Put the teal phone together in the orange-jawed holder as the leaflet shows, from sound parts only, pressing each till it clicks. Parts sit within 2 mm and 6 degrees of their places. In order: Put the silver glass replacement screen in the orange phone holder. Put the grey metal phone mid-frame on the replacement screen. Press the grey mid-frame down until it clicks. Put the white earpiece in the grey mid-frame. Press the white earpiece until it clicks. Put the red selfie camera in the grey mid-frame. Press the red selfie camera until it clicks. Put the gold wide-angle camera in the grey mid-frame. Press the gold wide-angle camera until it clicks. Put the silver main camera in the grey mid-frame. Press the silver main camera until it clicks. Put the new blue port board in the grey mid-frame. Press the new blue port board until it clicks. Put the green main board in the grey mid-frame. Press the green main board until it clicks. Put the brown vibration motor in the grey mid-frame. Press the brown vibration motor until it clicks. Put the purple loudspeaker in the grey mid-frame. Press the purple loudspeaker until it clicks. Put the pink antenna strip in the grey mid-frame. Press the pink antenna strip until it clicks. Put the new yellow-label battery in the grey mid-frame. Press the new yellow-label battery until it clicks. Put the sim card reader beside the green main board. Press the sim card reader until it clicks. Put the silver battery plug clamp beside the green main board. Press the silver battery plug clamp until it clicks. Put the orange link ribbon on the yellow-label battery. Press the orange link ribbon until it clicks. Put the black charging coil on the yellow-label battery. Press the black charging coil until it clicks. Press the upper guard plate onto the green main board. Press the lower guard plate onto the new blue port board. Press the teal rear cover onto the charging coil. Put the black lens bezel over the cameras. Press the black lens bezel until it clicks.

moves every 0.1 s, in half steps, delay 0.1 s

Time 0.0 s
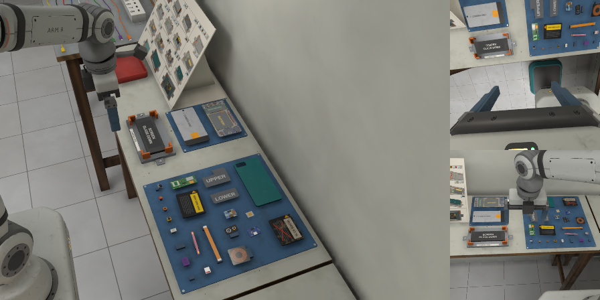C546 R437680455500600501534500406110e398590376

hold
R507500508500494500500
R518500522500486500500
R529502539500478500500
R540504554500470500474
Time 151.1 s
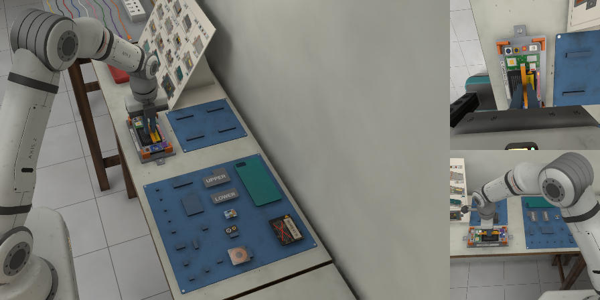C546 R450734498500600500593500537008e422617432

hold
hold
R500504500
R501508498
R499510497
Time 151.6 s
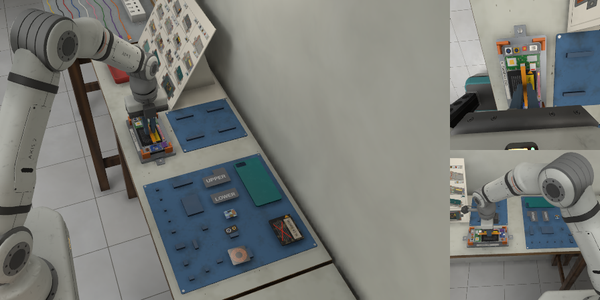C546 R450734497500600500593500537008e422617432

R498508499
hold
R500502500500500500505
hold
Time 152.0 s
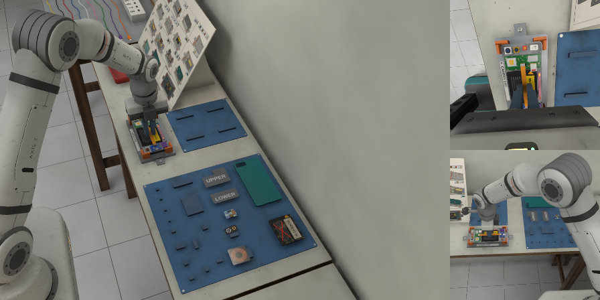C546 R450736497500600500593500537008e422617432

hold
hold
hold
R502492501
R502486501500500500487
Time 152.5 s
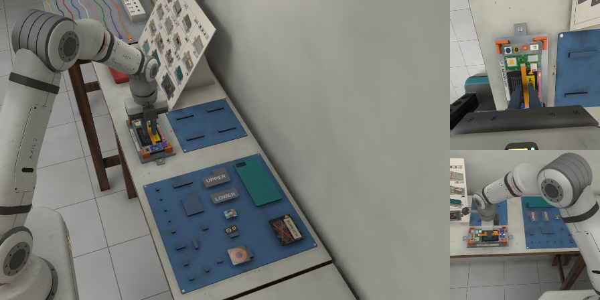C546 R450736497500600500593500537013e422617432

R500488500
hold
hold
hold
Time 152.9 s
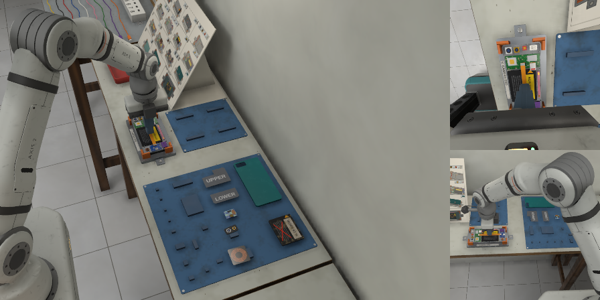C546 R450734497500600500593500537000e422617431

R500508500
R500516500
R500516500
R500512500
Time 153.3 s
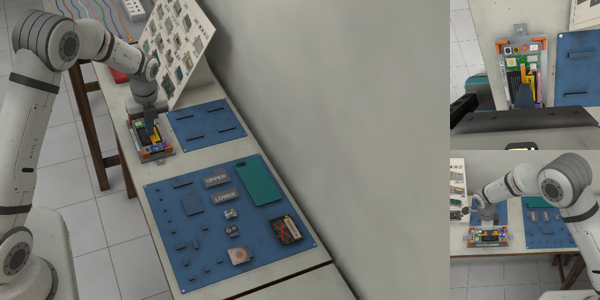C546 R451735497500600500593500537000e422617432

R498516499
R498518499
R498520499
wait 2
R498508499
R499496497
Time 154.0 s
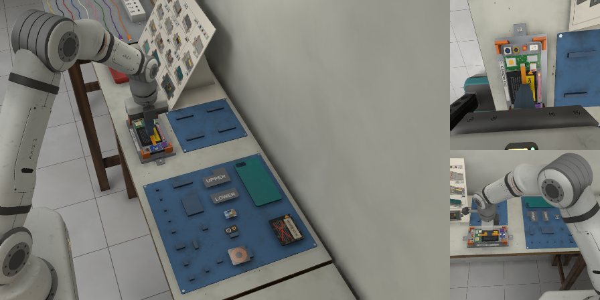C546 R451736497500600501593499537000e422617432

R504480493499504502500
R511468483500510500500
R528474458500522500500
R543488432500532500540
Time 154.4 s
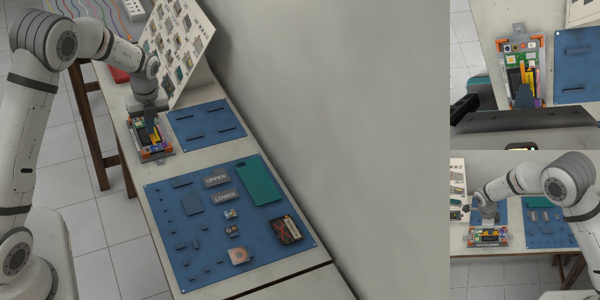C546 R451732496500600500594500534000e422615430

R552496419500538500540
R551498416500538500540
R551500416500538500540
R554498415498538499540
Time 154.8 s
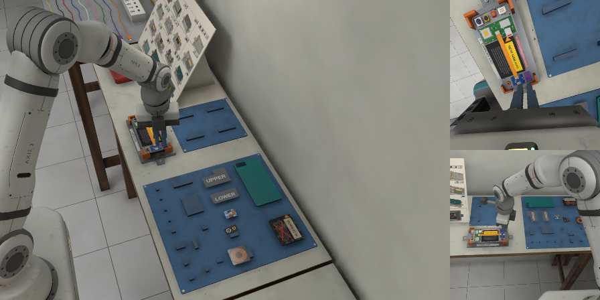C546 R461731480500600500600500509012e426610420

R554498415498538499532
R553500417498538499500
R553500417500538500500
R553500417500538500500
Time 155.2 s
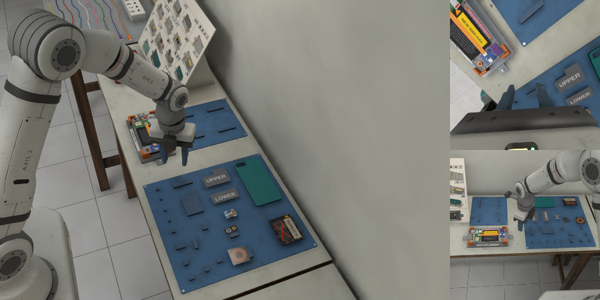C546 R473730462500600500598500480048e430607411

R551500416498540499500
R553500417498538499500
R553500417498538499500
R553500417500538500500
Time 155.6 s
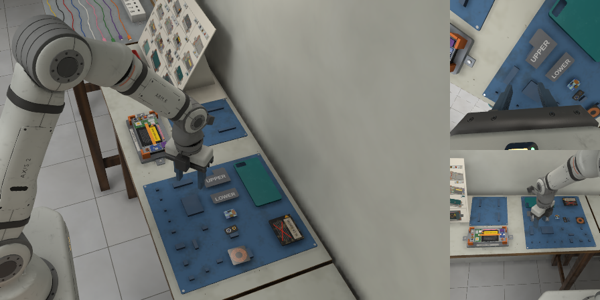C546 R484731444500600500588500453053e435605403

R553500417500538500500
R553500417498538499500
R551500416498538499500
R551500416498538499500
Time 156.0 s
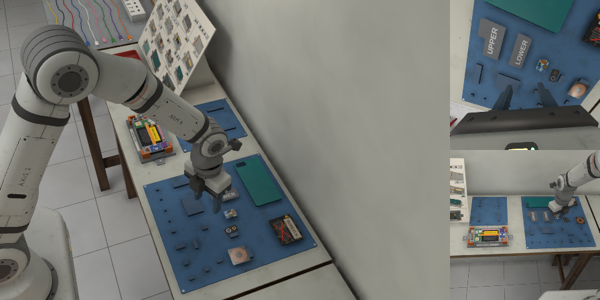C546 R496731426500600500572501430053e440605394

R553498417498538499500
R552500419500538500500
R548504421500536500500
R544510430498532499500
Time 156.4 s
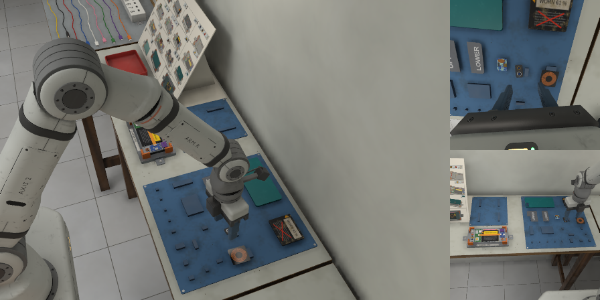C546 R507731408500600500549501413053e446606386

R530516454498524499500
R516518477498512499500
R504512491500504500500
hold
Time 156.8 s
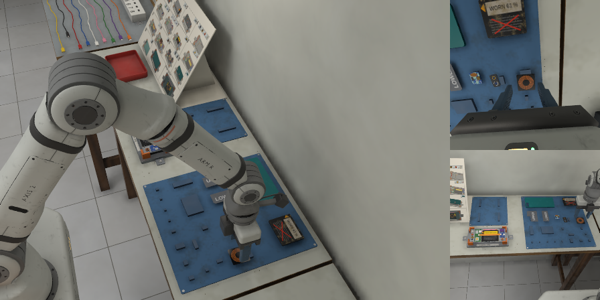C546 R514733397500600500533500406053e451608382

hold
hold
hold
hold
R499518502
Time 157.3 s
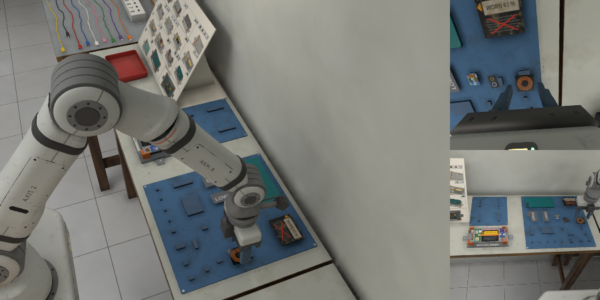C546 R514734397500600500532500405053e451609382

R499532502
R500530500
R500518500
R498508499
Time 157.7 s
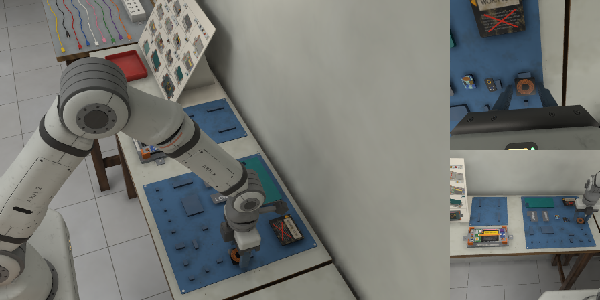C546 R514739397499600500532500405053e454611383

R500504500
hold
R500500500500500500487
hold
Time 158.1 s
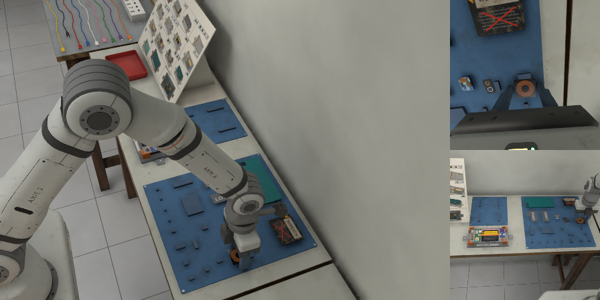C546 R514740397500600500532500405053e455612383

hold
hold
hold
hold
R500488500
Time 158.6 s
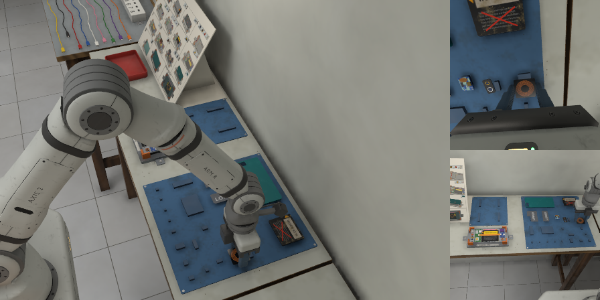C546 R514740397500600500532500405043e455612383

R502480501
R510486503500496500500
R518498505500490500500
R516508504
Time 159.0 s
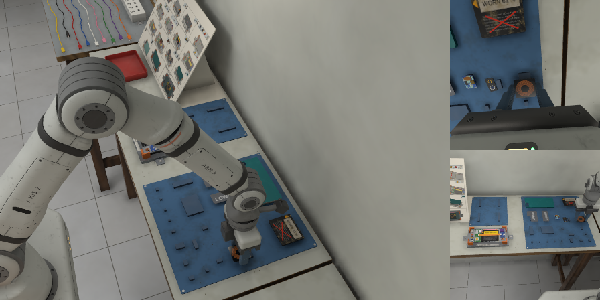C546 R514738397500600500533500406043e454611383

R508510502500496500500
R502510501
R500508500
hold
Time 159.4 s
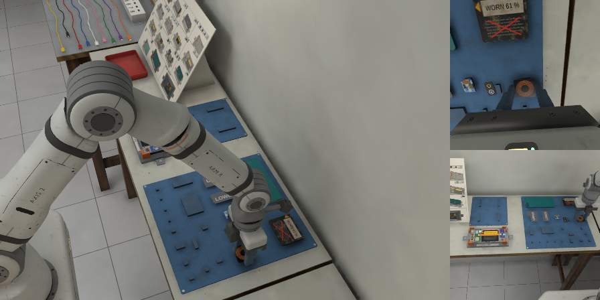C546 R517740398499600500537500407043e456613383

R500500500501500498510
R500500500
hold
hold
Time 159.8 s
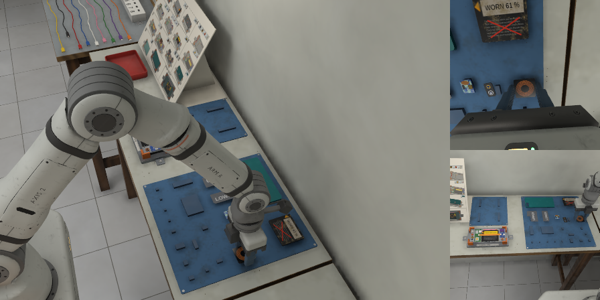C546 R517740398500600500537500407045e456613383

hold
hold
R500498500
R500486500500498500500
R500476500500494500500
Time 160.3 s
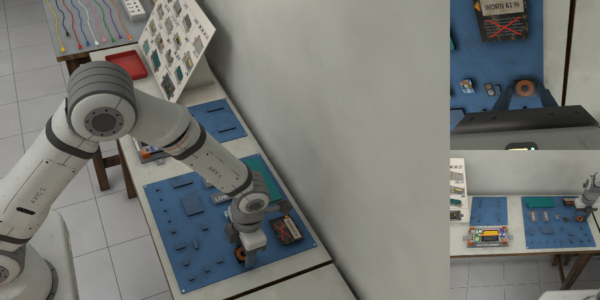C546 R517740398500600500537500407053e456613383

R500482500500482500500
R500494500500470500500
R500498500500466500500
R498498499500464500500
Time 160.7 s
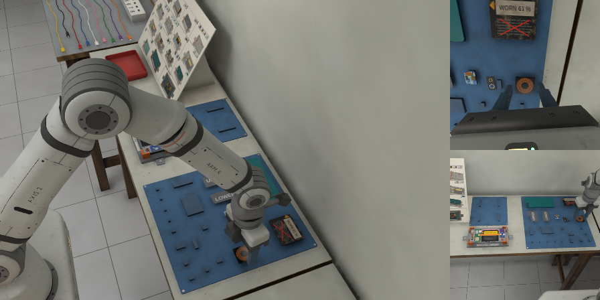C546 R517737398500600500549500413053e455611383

R498498499500464500500
R500500500500464500500
R500500500500464500500
R500498500500464500500
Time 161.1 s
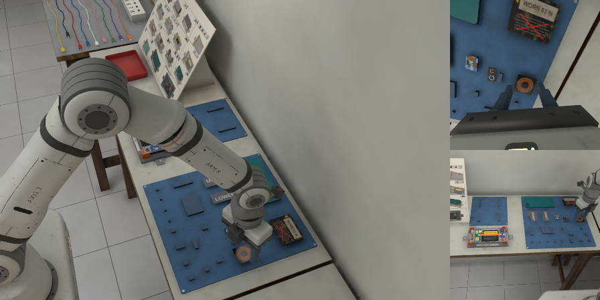C546 R517737398500600500572500431053e454611383

R500498500500464500500
R500498500500464500500
R500500500500464500500
R500500500500464500500
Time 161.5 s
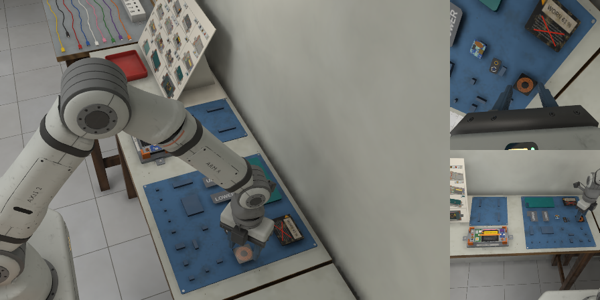C546 R517736398500600500588500453053e454611383

R500498500500464500500
R500498500500464500500
R500498500500464500500
R500500500500464500500
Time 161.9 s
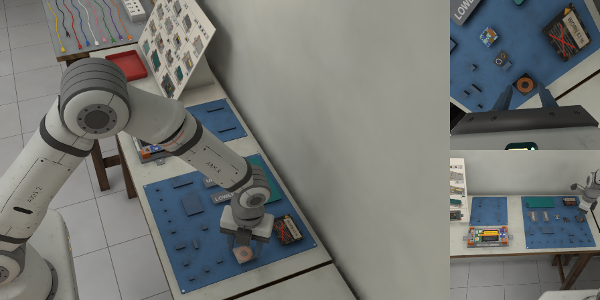C546 R517736398500600500597500475053e454611383

R500500500500464500500
R500498500500464500500
R500498500500464500500
R500498500500464500500
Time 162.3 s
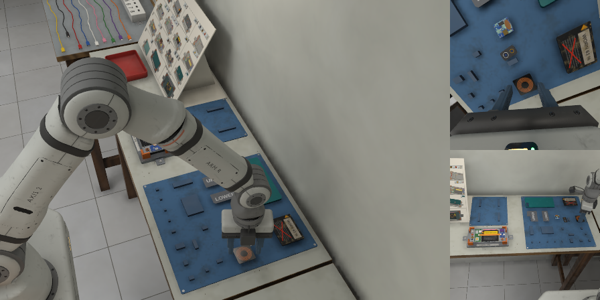C546 R517736398500600500600500505053e454611383

R500500500500464500500
R500498500500466500500
R500500500500472500500
R500500500500480500500
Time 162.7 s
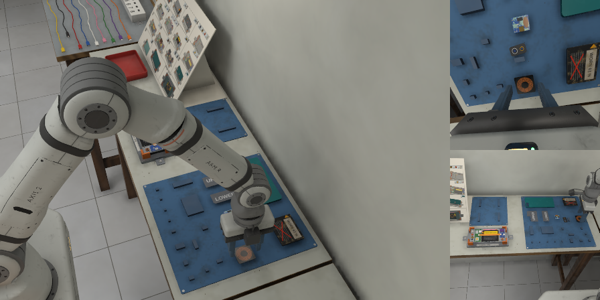C546 R517736398500600500595500531053e454611383

R500500500502490501500
hold
R498500499500500500500
hold
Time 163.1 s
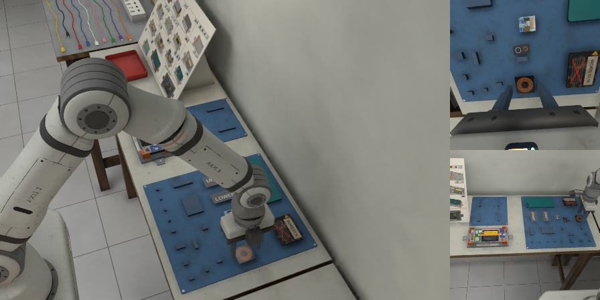C546 R517736398500600500593500537053e454611383

hold
hold
R500506500
R500514500
R500518500
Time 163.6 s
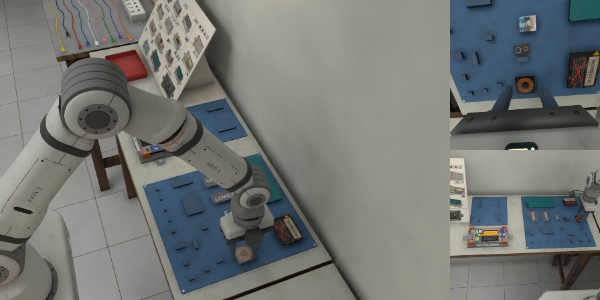C546 R517737398500600500593500537053e454611383

R500514500
R500508500
R500504500
hold
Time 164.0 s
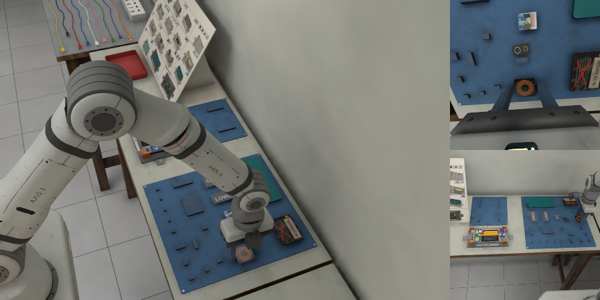C546 R517740398500600500593500537053e456613384

R500500500500500500486
hold
hold
hold
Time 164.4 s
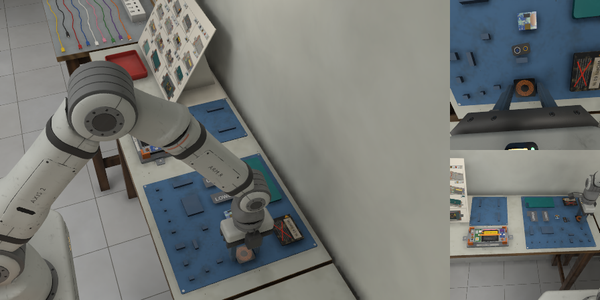C546 R517740398500600500593500537046e456613384

hold
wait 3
R496480503
R492462512
R474456538
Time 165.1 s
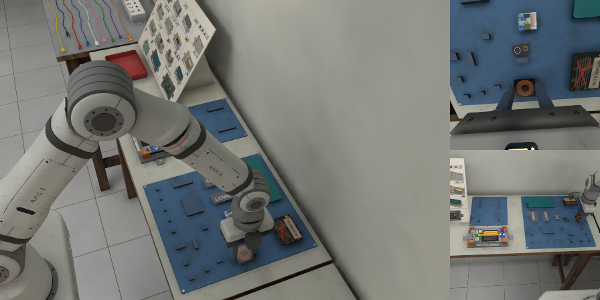C546 R517739398500600500593500537043e455612383

R456462565
R443476583
R439490590
R438498592
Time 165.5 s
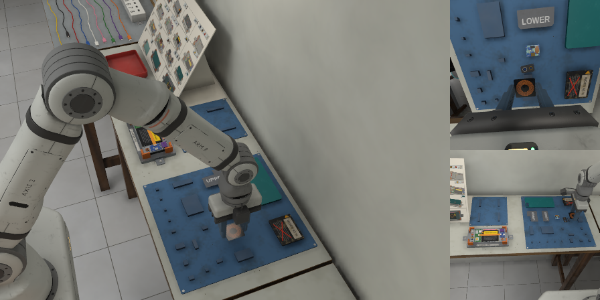C546 R510731408500600500593500537043e447607388

R437500594
R437500594
R437500594
R438500592
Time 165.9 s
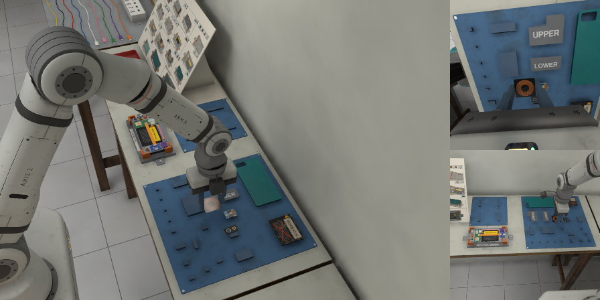C546 R497731428500600500593500537043e440605397

R438498592
R439498595
R439500595
R438500592500500500500
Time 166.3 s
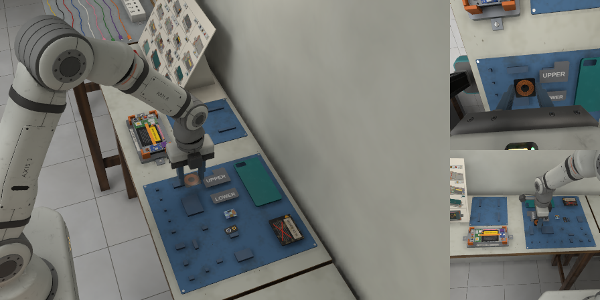C546 R482730450500600500593500537043e434606406

R436500591
R437500594
R437500594
R438500592
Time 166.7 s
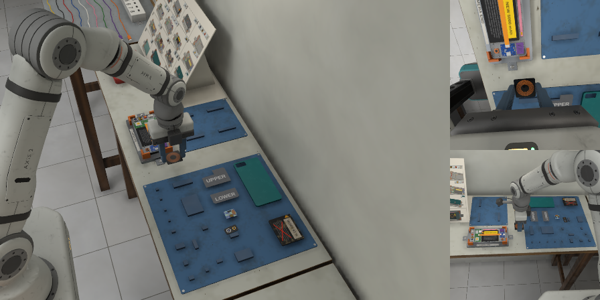C546 R468730471500600499593500537043e429609416

R438500592
R444504586
R452508574
R467514548
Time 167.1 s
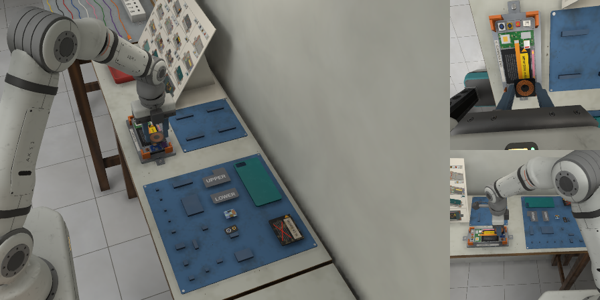C546 R455731490500600499593500537043e423613426

R483516525
R496510509
R499504502
hold
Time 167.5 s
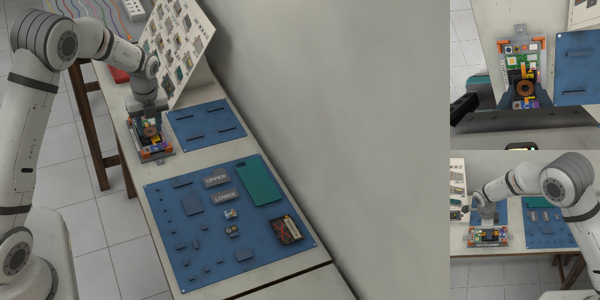C546 R451734497500600500593500537043e422617431

hold
hold
R501504498
R501508498
R500508500
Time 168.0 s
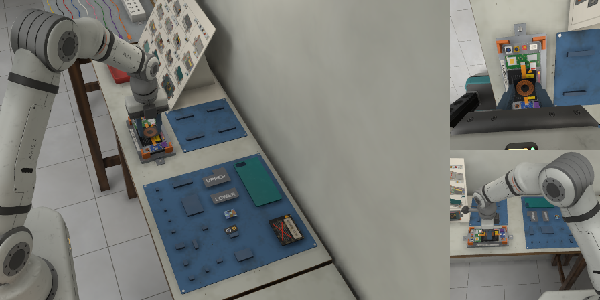C546 R451734497500600500593500537043e422617431

R500506500
R500504500
R500502500500500500510
R500500500500500500505
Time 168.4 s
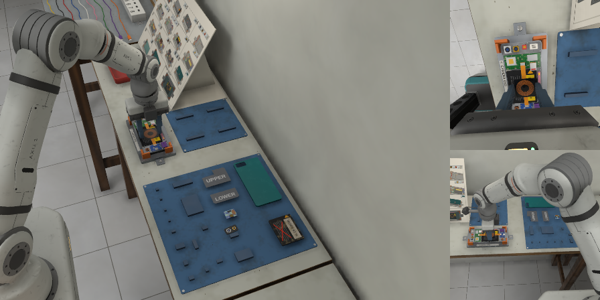C546 R451736497500600500593500537043e422617432

hold
hold
hold
R498492499
R498484499500500500472
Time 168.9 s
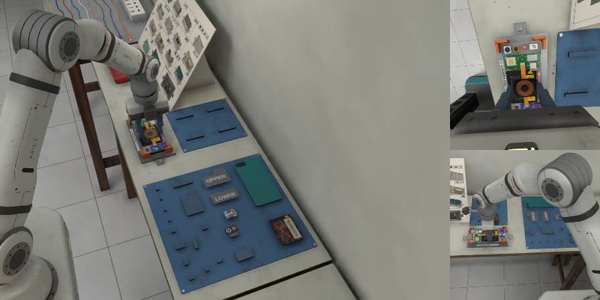C546 R451736497500600500593500537048e422617432

R500486500
hold
hold
hold
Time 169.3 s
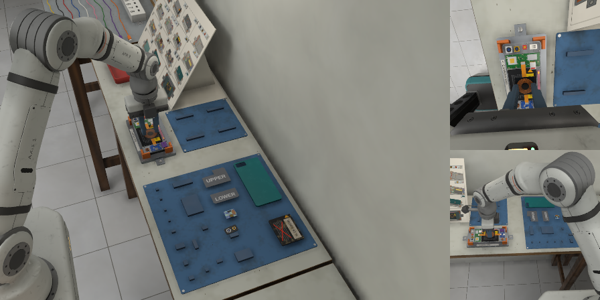C546 R451733497500600500593500537021e422616431

hold
R500502500
R500508500
R500516500
R500516500
